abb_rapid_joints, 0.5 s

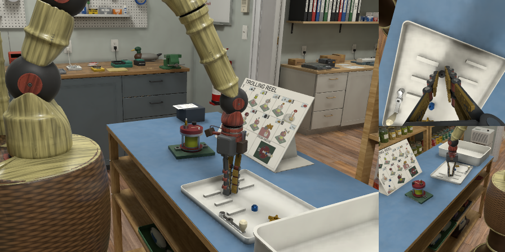R joints 20 22 40 90 0 28 50, 535 -178 27, 0 0 -100, 94 35 0, 17. Torso joints 269. Camera -143 -969 553, 53 79 -30, 84 -55 2
MoveAbsJ [19.5,22.2,40.4,89.7,0.0,27.6,49.7], vmax, fine, tool0;
g_MoveTo 17.0;
Set_torso [269.3];

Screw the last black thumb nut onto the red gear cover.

MoveAbsJ [19.5,20.4,39.7,90.6,0.1,29.2,48.9], vmax, fine, tool0;
g_MoveTo 9.8;
